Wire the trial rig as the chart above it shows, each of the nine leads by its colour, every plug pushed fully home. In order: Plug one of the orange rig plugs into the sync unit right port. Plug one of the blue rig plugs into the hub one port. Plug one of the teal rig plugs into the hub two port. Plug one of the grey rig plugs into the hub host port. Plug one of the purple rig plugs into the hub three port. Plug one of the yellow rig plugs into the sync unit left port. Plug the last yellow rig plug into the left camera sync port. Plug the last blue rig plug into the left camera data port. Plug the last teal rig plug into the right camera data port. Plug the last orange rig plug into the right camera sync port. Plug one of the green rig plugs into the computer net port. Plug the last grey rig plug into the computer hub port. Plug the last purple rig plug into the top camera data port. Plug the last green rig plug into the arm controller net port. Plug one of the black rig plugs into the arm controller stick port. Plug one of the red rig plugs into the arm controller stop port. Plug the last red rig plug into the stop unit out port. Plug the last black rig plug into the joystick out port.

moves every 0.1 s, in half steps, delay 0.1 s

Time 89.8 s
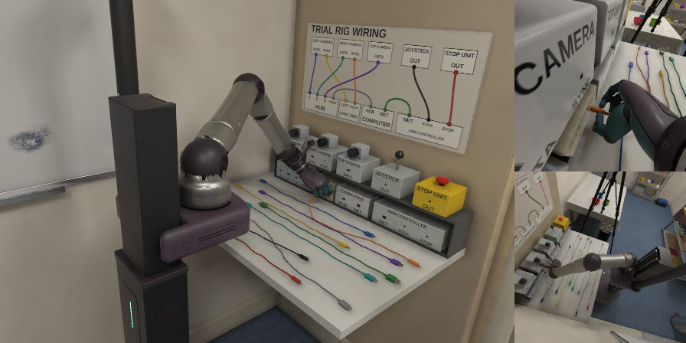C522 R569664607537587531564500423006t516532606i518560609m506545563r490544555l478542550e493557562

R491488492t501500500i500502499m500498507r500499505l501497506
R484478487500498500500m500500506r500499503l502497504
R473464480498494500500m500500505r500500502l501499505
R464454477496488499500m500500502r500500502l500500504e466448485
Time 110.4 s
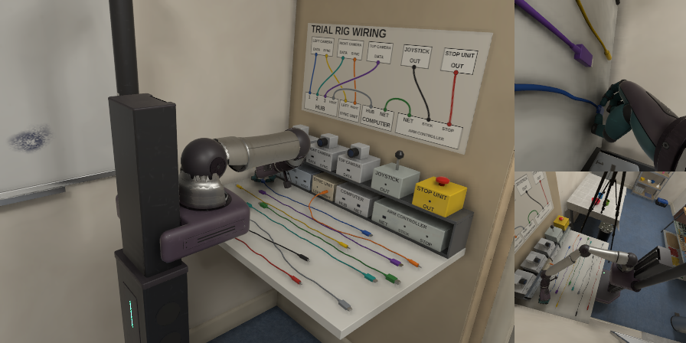C522 R510673656497572569400500496007t517531607i518563608m506543573r490540565l479539559e530595546

Rt500499499i500498499
Rt501501499i501496498m500500498r500501498l500500498
Rt500504497i501494496m500500497r500500497
Rt501505498m500500497l501500497
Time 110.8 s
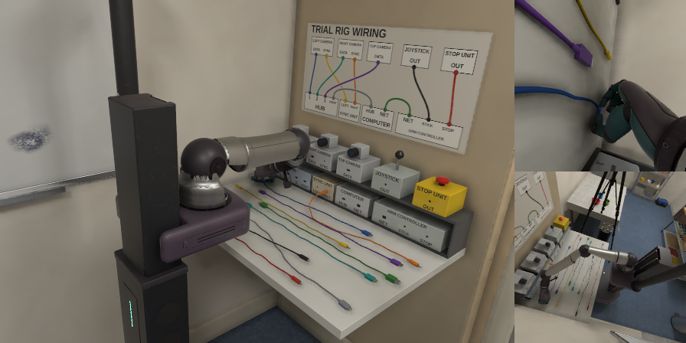C522 R510673656497572569400500496006t517531606i518561607m506543573r490540565l479539559e530595546

Rt501505498i501494498m500500497r500500497l501501497
Rm500500497r500500497
Rt500504499m500500497l501500498
Rt500504499i501493498m500500497r500500497l500500498
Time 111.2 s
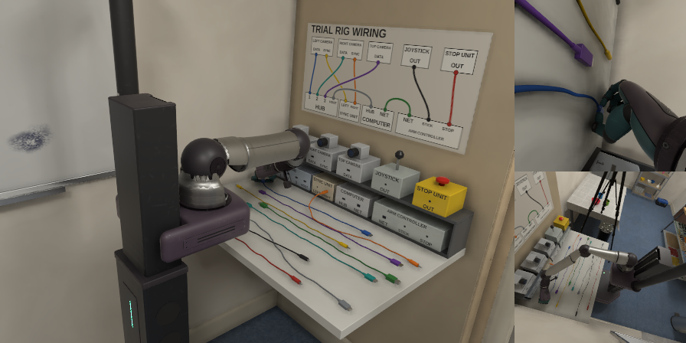C522 R510673656497572569400500496004t518533605i518561607m506543569r490540561l479540556e530595546

hold
Rm500500497r500501497l500500498
hold
Ri501493497m500500497r500501498l500501498
hold
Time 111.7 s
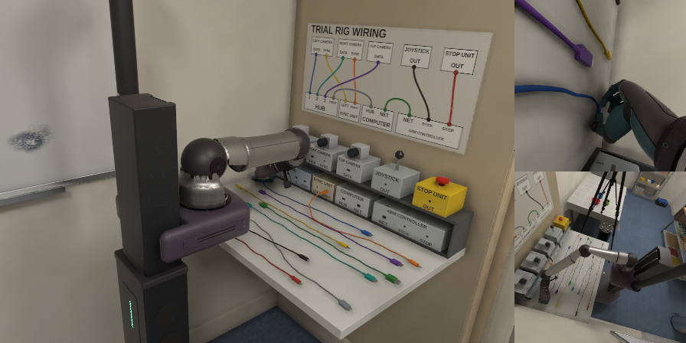C522 R510673656497572569400500496004t518533605i518561608m506543565r490541558l479540553e530595546

hold
R500494498t500506498i502491496m500501499r500502499l500501499
R500480498t501514494i503484491m500501501r500502500l500501500
R501462496500502500500t502521488i505478485m500501500
R499444496502506500500t502520489i503479486r499501500
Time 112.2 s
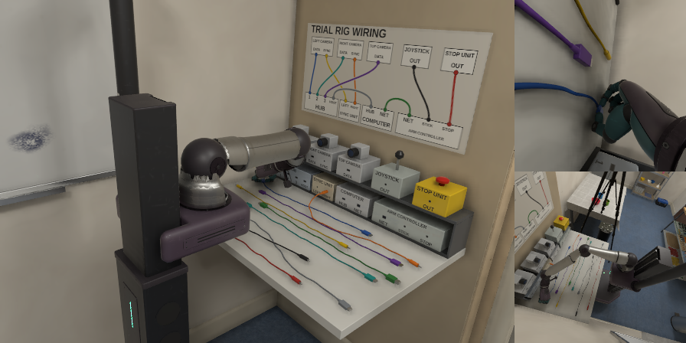C522 R510672656497572569400500496004t518533606i520560608m506544564r490543557l478541552e530594546

R498430491502516500500t501517492i501482489m500501498r499501498l500501499
R496426489500526500500t501513494i502486492m500501497l500501498
R497436485500536500500t501511495i501488493m500501498
R497452483500544500500
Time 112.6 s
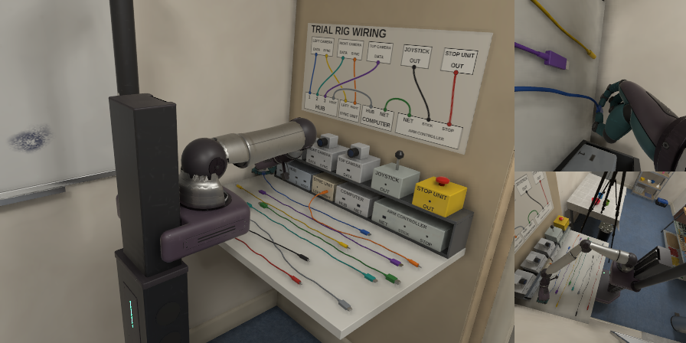C522 R510662656504572569400500505005t518533606i522560609m506546562r490543555l478543550e534586542

R496468481500548500500m500500501l501499500
R496478481500550500500
R496484481500552500500
R497486483500552500500
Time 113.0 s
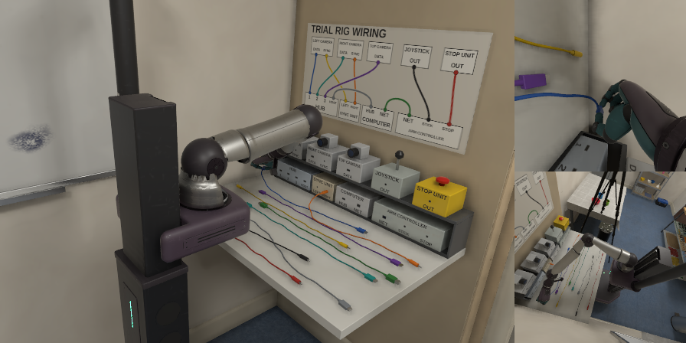C522 R510657653521572566405500531005t518533606i518560609m506546562r490543555l478542550e536575537

R497486483500552500500
R499488484500550498500
R502492488500550498500t502512494i503487492l500500501
R509498494500550498500
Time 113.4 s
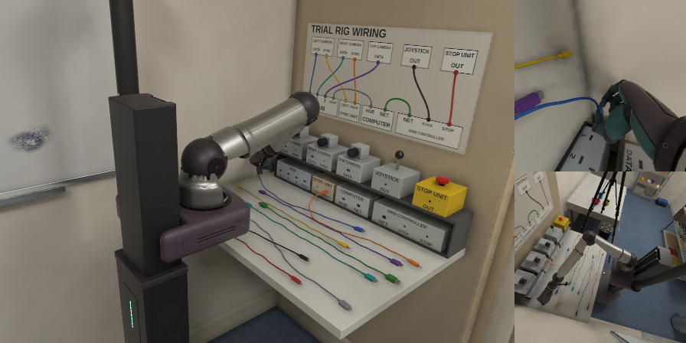C522 R510655651539572557417500556005t518533606i518560609m506546562r490543555l478542550e533565537

R525512509500546500500t501515492i503485490r500500501
R540524522500538500500t501514493i502485491e463508542
R549534532500526500500t501511495i501487492
R546536534500516498500r500500499
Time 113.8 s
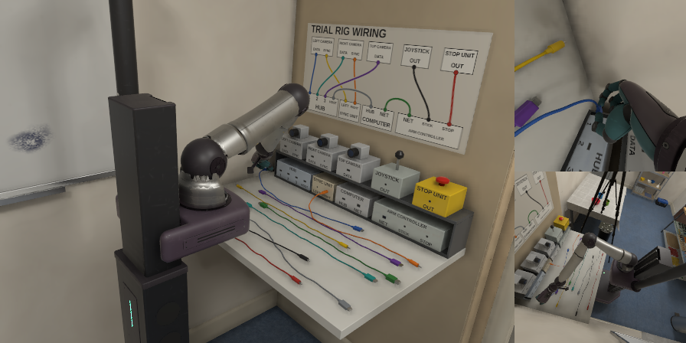C522 R515657652551573546433500574005t518533606i521560609m506546562r490543556l478542551e526560543

R539530528
R528522522i498488492
R520514512
Rt501511495
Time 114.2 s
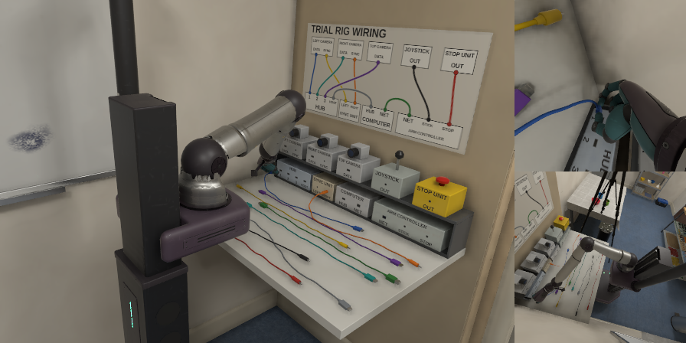C522 R521662657554572543437501578005t518533606i521560609m506546562r490543555l478542551e524566547

hold
hold
hold
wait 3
R506494503502498502500
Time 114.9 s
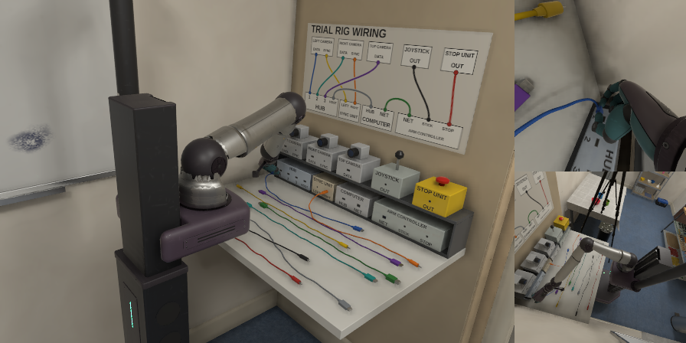C522 R522663657554572543437501578005t518533606i519560608m506546562r490543555l478542551e525567547

R513492509503496505500
R514490511
R513494509
R507496505
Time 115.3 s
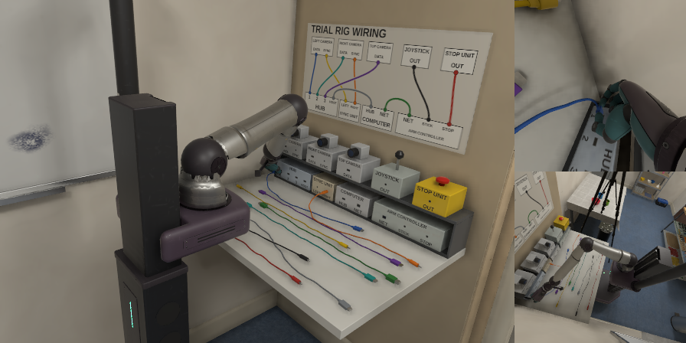C522 R524662659552573545436499577005t518533606i519560608m506546562r490543555l478542551e526569547

R507498504
R508498502
R510496502
R510496502t502512494i501487492
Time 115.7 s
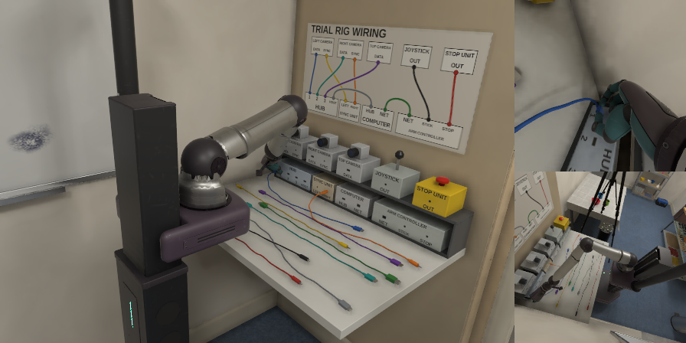C522 R525662660552573545435498576005t518533606i519560608m506546562r490543555l478542551e526569547

R512496502t502515493i502485491
R510498502t502517491i503483489
Rt501520490i504481488
Rt502522488i505479486
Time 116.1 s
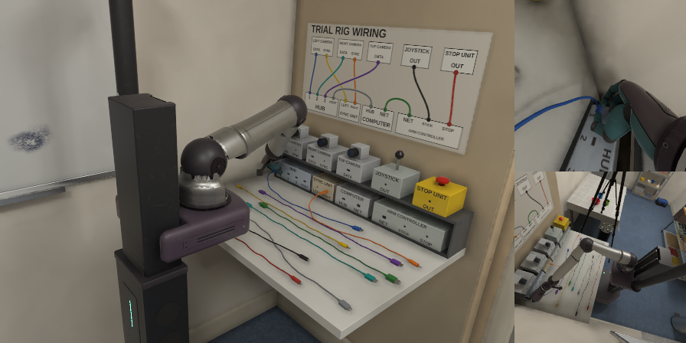C522 R525662660551573545435498576005t520533606i518560608m506546562r490543555l478542551e526570547

Rt502524486i505478484
hold
hold
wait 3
R510498502500508500500
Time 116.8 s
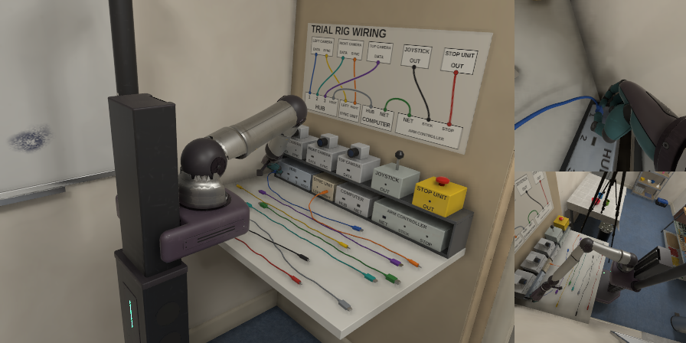C522 R525662660551573545435498576005t520533606i518560608m506546562r490543555l478542551e526570547

R511496504500516500500
R513496505
R515496505
R520496502502492498500
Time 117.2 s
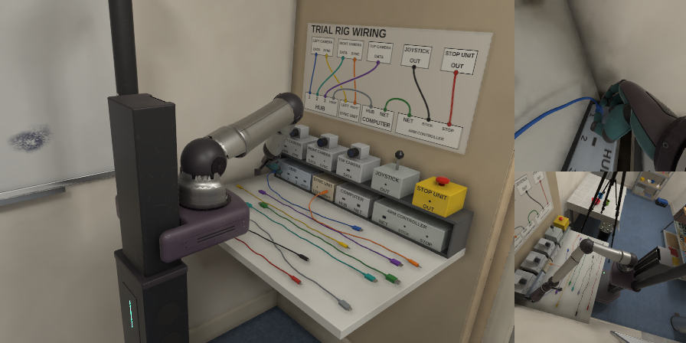C522 R525662660554573542439498579005t520533606i518560608m506546562r490543555l478542551e523568549

R525496499502476498500
R529496498502476498500
R529496500
R527496505500502498500t500523486i505477484
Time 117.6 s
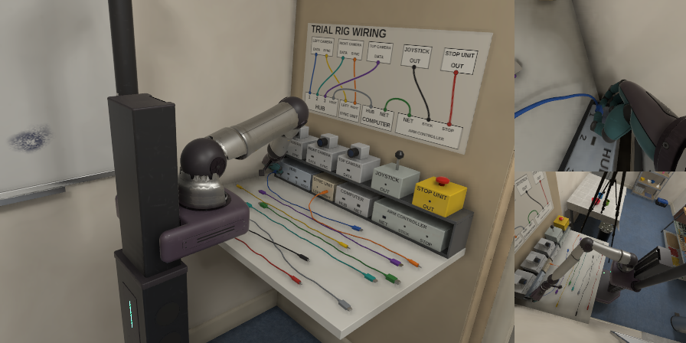C522 R525662660549573548431498573005t521533606i518560608m506546562r490543555l478542551e527571546

R525496507500514498500
hold
hold
R522498504502506500500
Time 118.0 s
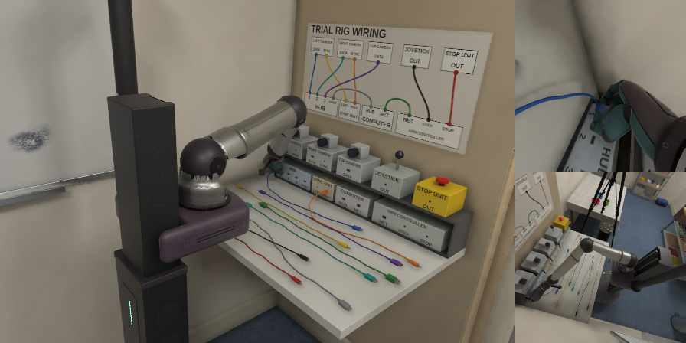C522 R526662661551573546434499575005t521533606i518560608m506546562r490543555l478542551e526570547

hold
hold
hold
hold
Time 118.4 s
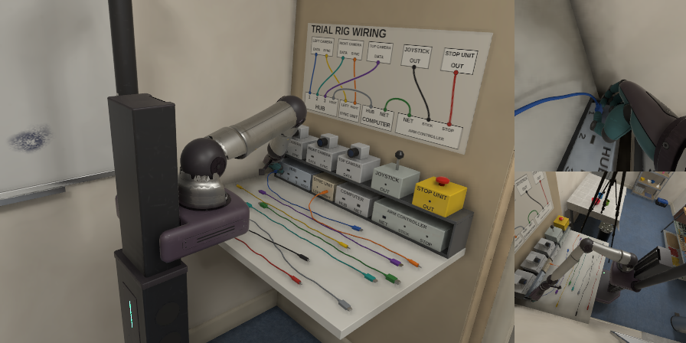C522 R527662661551573546435498576005t521533606i519560608m506546562r490543555l478542551e526570547

hold
hold
hold
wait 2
R514496501500510498500
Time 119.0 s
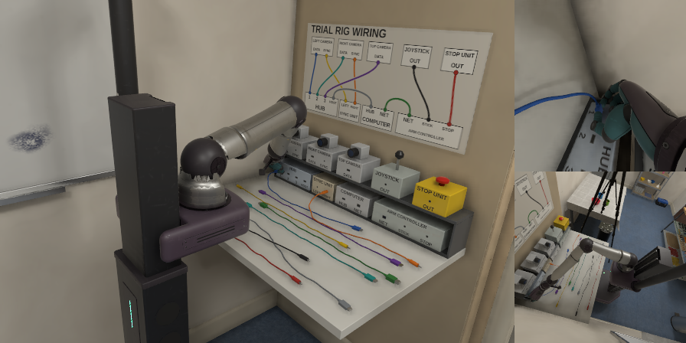C522 R527662661551573546435498576004t521533606i519560608m506546562r490543555l478542551e526570547

R513496505500516498500
R515496507500516498500
R517496505500508498500
R522496504502492500500
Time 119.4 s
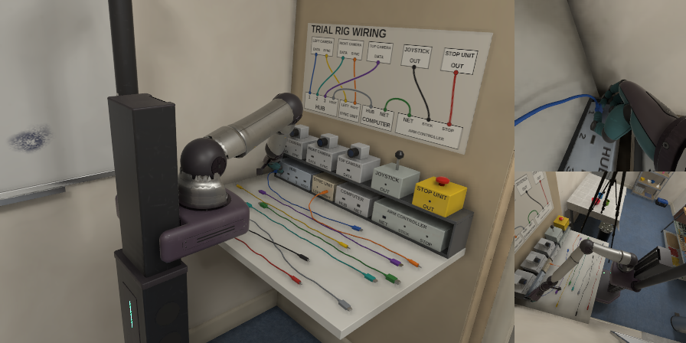C522 R527662662554573542439499579005t521533606i519560608m506546562r490543555l478542551e523569549

R526496501502478500500
R526496501502476498500
R528496503502486498500
R525498507502502498500
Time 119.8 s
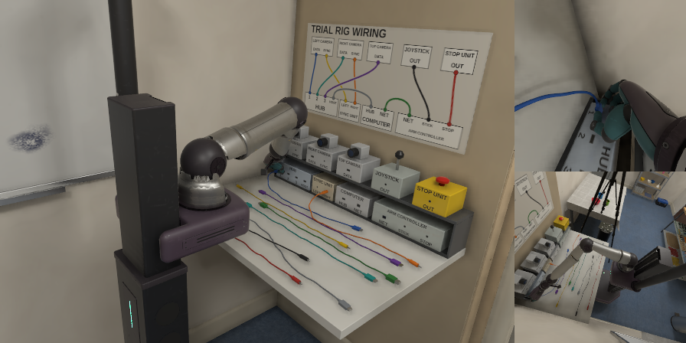C522 R527662661549573548431498573005t521534606i518560608m506546562r490543555l478542551e526571547

R523496509502514498500
R521496508
R517496505500510498500
hold
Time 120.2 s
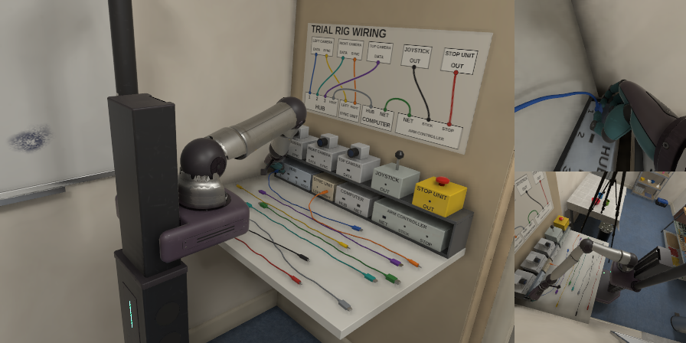C522 R528662662551573546434498575005t521533606i519560608m506546562r490543555l478542551e526571547

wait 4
R519496506
hold
hold
hold
R513498505
R506498501t499518490i503482489
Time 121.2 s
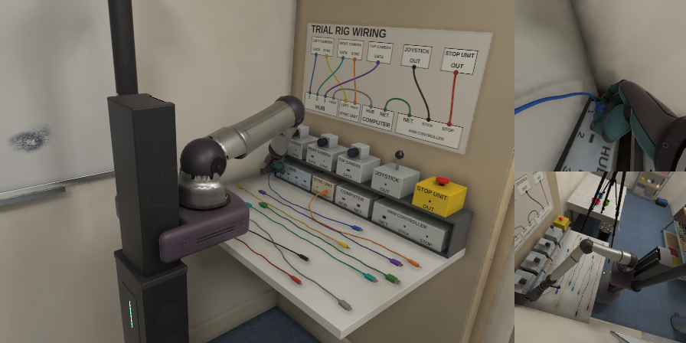C522 R528662662551573545435499576005t521533606i519560608m506546562r490543555l478542551e525570548

R500498500t500507497i501493497
R496498497t500499500i500501500
R496498497t500497500i499503500
R496498497t500495500i499505500
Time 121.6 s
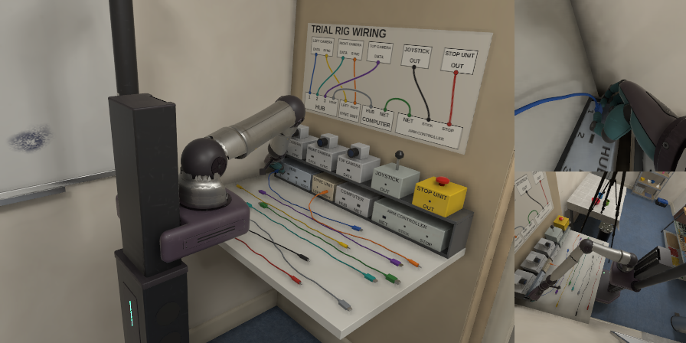C522 R528662662552573545435499576006t522532606i519560608m506546562r490543555l478542551e525570548

hold
R496494497t500498500
R492486490t498500500i500501500m500499504r500498504l501498502
R485478483t497501500m500499506r500499503l500499503
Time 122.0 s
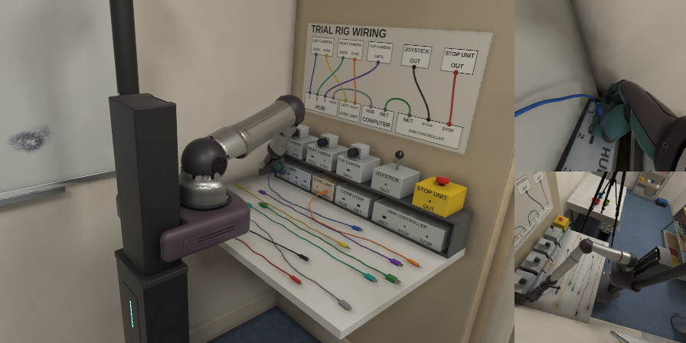C522 R527662662552573545436499576012t521528606i518565608m506546562r490543555l478542551e524570548

R477466473500496500500r500498507l501498506
R469458461500492500500t498500500m500500506r500499504l500500504
R460452443500480500500m500500505
R457452430500470500500t499500500m500499505r500500502l500500502
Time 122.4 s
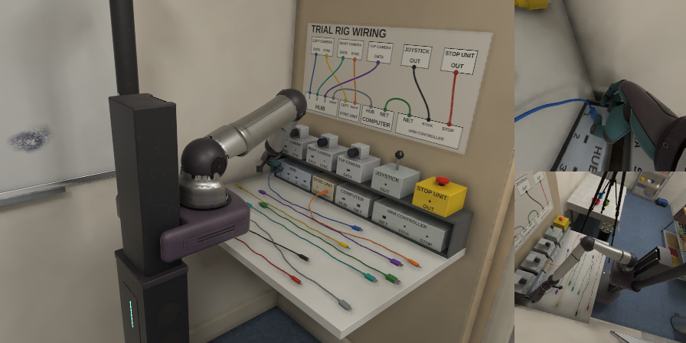C522 R523657658551572546434499575011t518528606i518565608m506544570r490541562l478540557e525565546

R467464440500472500500r500500502
Rr500500502
Rm500500501r500500502l501500501
R495496495r500500502l501500501
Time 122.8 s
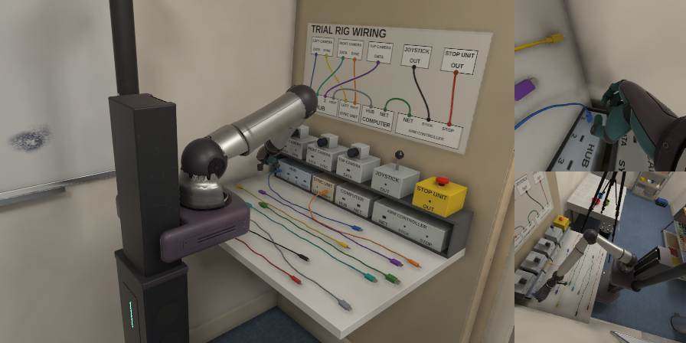C522 R518652650545572553424499566011t518528606i518565608m506543574r490541564l478540558e531560537

hold
hold
hold
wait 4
Re495498505
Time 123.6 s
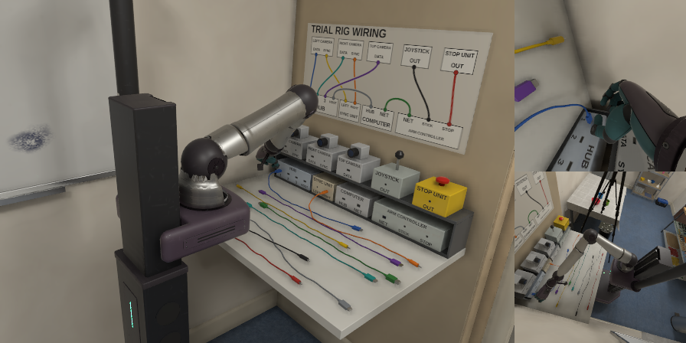C522 R518652650544573553424499565011t518528606i518565608m506544574r490541566l479540559e532560537

Re493494505
Re491492506
Re491492506
Re491492506
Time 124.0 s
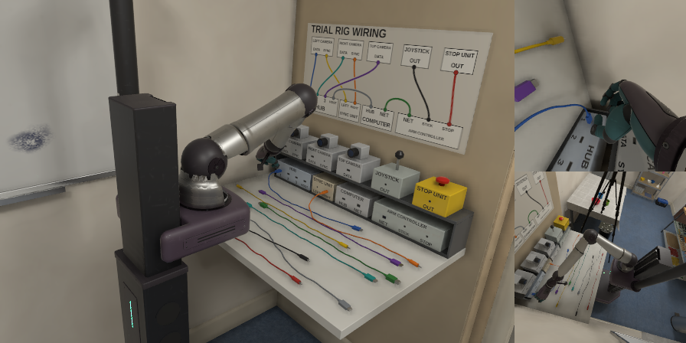C522 R518652650544572553424499565011t518528606i518565608m506544574r490541566l479540559e531559537

Re491492506
Re488490508
Re486490509
Re482486511
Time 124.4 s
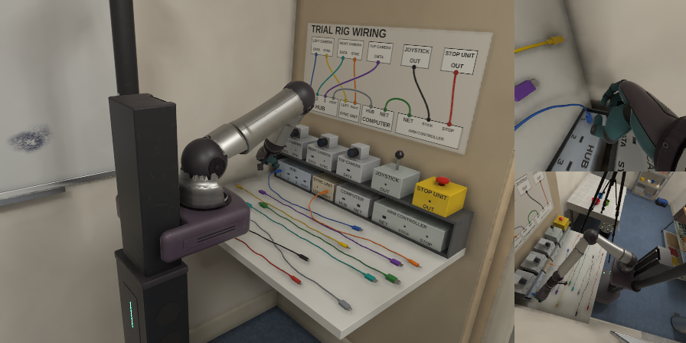C522 R518652650544572553424499565011t518528606i518565608m506544574r490541566l479540559e529557538

Re479484512
Re472480517
Re463476521
Re449470529
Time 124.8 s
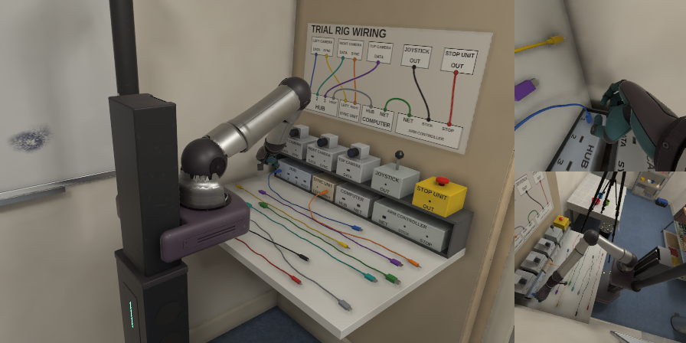C522 R518652650544572553424499565011t518528606i518565608m506544574r490541566l479540559e526555540

R498498498e434464536
Re419462541
Re405466547
Re413474540
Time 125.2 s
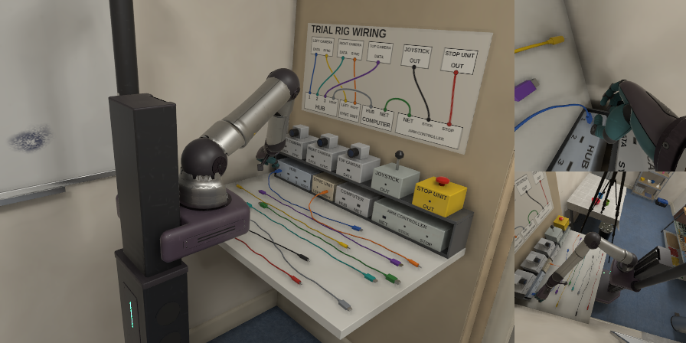C522 R518652650544572553424499565011t518528606i518565608m506544574r490541566l479540559e517549545

hold
hold
R503496496
hold
